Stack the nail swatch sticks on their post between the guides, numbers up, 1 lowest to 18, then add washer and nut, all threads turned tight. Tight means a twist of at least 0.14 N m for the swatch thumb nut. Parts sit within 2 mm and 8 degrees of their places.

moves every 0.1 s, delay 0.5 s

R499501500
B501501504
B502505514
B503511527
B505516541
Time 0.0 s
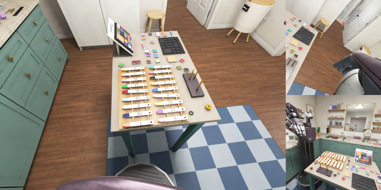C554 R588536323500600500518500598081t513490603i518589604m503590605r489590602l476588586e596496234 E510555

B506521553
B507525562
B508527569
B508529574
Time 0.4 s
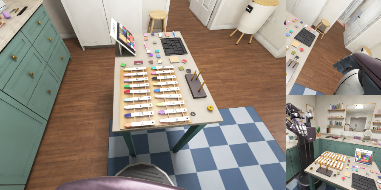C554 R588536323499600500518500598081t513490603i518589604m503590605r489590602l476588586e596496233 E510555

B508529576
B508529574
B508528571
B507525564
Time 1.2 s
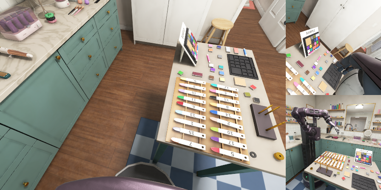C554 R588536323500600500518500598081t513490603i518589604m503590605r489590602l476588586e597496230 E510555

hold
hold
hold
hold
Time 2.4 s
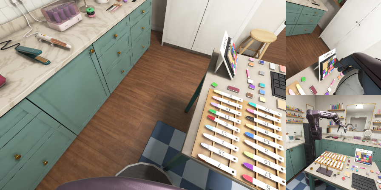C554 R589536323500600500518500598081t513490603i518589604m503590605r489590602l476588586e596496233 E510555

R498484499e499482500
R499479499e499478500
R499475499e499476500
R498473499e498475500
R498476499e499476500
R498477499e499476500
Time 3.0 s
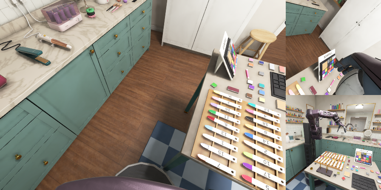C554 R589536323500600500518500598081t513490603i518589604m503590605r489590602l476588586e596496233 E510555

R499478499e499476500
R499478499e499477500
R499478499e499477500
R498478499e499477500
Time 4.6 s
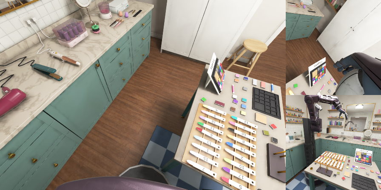C554 R589535323500600500518500598081t513490603i518589604m503590605r489590602l476588586e596495234 E510555

R499500499
hold
hold
hold
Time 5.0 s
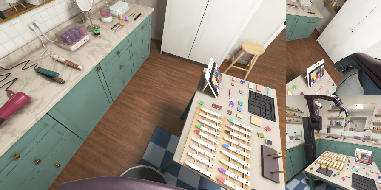C554 R589537323500600500518500598081t513490603i518589604m503590605r489590602l476588586e596497234 E510555

E489500
E466500
E434501
E402501
E375501
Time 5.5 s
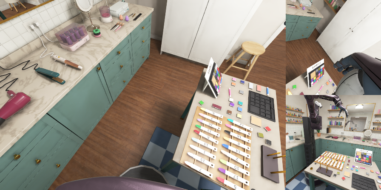C554 R589537323500600500518500598081t513490603i518589604m503590605r489590602l476588586e596497233 E510555

E356501
E347501
E350501
E363501
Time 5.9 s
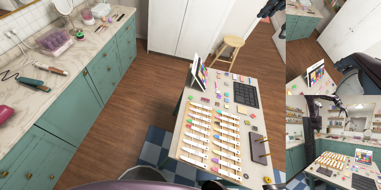C554 R573537337500600500501500600081t513490603i518589604m503590605r489590602l476588586e595496250 E501555

E386501
E416501
E451501
hold
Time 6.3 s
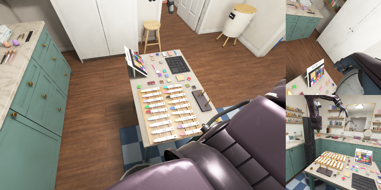C555 R501536361500600500444500583081t513490603i518589604m503590605r489590602l476588586e569496302 E466556

hold
hold
hold
hold
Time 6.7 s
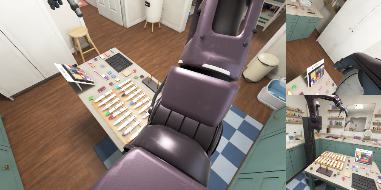C555 R443536348500600500412500548081t513490603i518589604m503590605r489590602l476588586e530496326 E439556

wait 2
Rr500498500
Ri501500500m501500500r500479500l501492504
Ri502500500r501454487l503466504
Rm502500500r502450465l506447486
Rr502466454l505456465
Rr501489469l502478463
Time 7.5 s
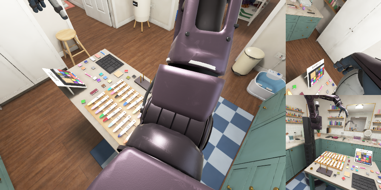C555 R437536345500600500410500543081t513490603i518589604m503590605r489590602l476588586e526496328 E436556

Rr501499486l500497478
Rr500500496l500500491
Rl501500496
R503504501500501500500
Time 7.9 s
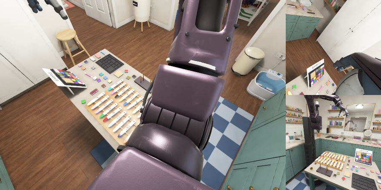C555 R437536345500600500410500543081t513490603i520589604m505590605r491539580l481543583e526496328 E436556

R507511508501504498500r500500499
R514520518502507497500l500501499e505507505
R521530526502511495500e508513509
R528541533503514494500e510517511
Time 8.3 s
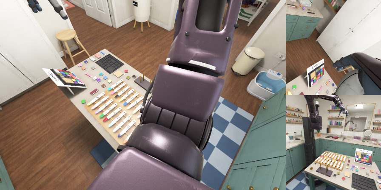C555 R437536345500600500410500543081t513489603i520589604m505590605r492534557l482532552e526496328 E436556

R534551537504516492500e512520512
R539558536505517491500e513524513
R543566532505517491500e514529515
R544573526506515491500e515534515
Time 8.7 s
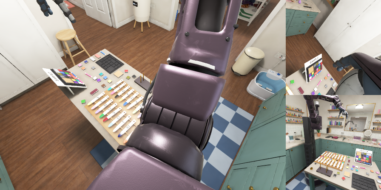C555 R441542350503600501413502550081t513489603i520589604m505590605r492534555l482533550e527498329 E436556

R543579518506513492500e515539515
R540582507505510494500e514543513
R533584494505507496500e512546512
R525584480e510550510
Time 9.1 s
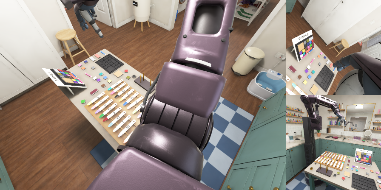C555 R454560364513599504425508566081t513489603i520589604m505590605r492534555l482533550e532507334 E436556

R516580466502499501500e508552507
R506572455500496504500e505551504
R498563447498494507500
R492552442497492510500
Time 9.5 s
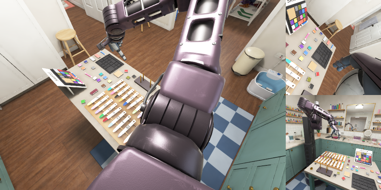C555 R473596372525597507441509580081t513489603i520589604m505590605r492534555l482533550e538523341 E436556

R488540440496492512500e496536498
R487531441495493512500e495532497
R486521447494493511500e494527496
R489515454494494510500e496521496
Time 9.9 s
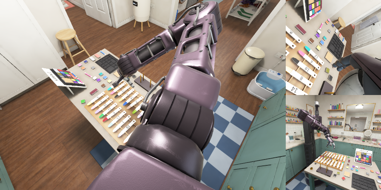C555 R478627358522597509439507579081t513489603i520589604m505590605r492534555l482533550e541545344 E436556

R491508465495496508500e496513498
R495505476497497506500
R498503488
hold
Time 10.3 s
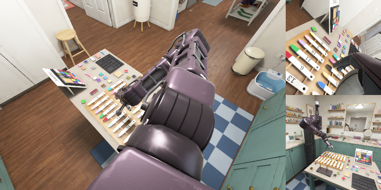C555 R473643334505600504431501572081t513489603i520589604m505590605r492534555l482533550e539564343 E436556

R500500499
hold
hold
hold
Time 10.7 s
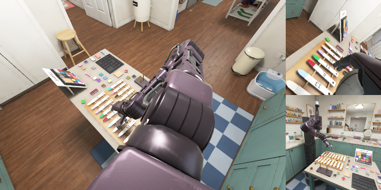C555 R470646322495600499427497568081t513489603i520589604m505590605r492534555l482533550e537572342 E436556

hold
R500501499
R500502498
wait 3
R500511499t500511501i500485501m500488500
R500523499t500512501
R500536499t500513501i500487500m500488500
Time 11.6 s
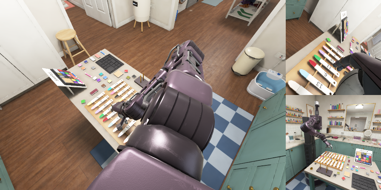C555 R469646321495600498427497568081t513489603i520589604m505590605r492534555l482533550e537573342 E436556

R499542500t500512500i500490500m500488500
R500539499t500512500i500488500m500488500
R500530499t500512500i500488500m500488500
R500517499t500511500i500495500m500488500
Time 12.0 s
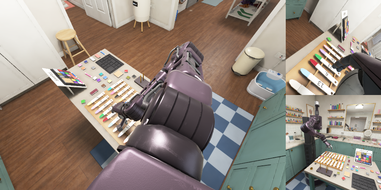C555 R469649321495600498427497568074t513495604i520581606m505584605r492534555l482533550e537574341 E436556

Rt500508500i500495500m500495500
R500501499500500500500t500503500m500495500
Rt500499500i500499500m500499500
Rt500507499i500496499m500494499r500500499
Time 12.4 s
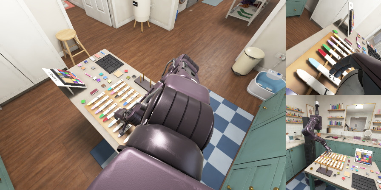C555 R469663321495600498427497568048t513508605i520568606m505570605r492534555l482533550e536583338 E436556

R500504500t500505499i500497499m500498499r500500499
R500509500t501511498i500494499m500495499r500500498l500500499
R500511499t500498500i500501500m500502500r500500501l500500501
Rl500500501
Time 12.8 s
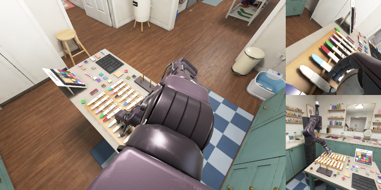C555 R469667320495600498427498568029t513518605i520559606m505560605r492534555l482533550e535586336 E436556

Rm500503501
hold
hold
Rt500504501i500497501m500495500
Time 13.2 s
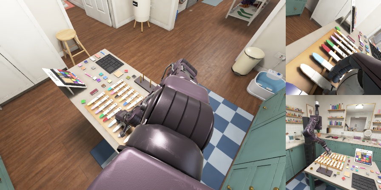C555 R469668321495600498427497568020t513524604i520556605m505556605r492534554l482533549e535587336 E436556

hold
Rt500505500i500496500m500494500
Rt500506500i500494500m500495500
Rt500506500i500494500m500495500
Rt500501500i500496500m500499500
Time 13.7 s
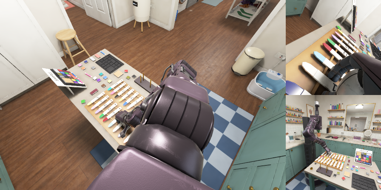C555 R469670321495600498427497568025t513520604i520558605m505559605r492534556l482533550e535588335 E436556

Rt500506498i500498499m500497499r500500499l501500499
Rt501511496i499497498m500495497r500500497l501500498
R501495501500501500500t501512496
R502484504500503500500t501512497i499494499m499494498l500500498
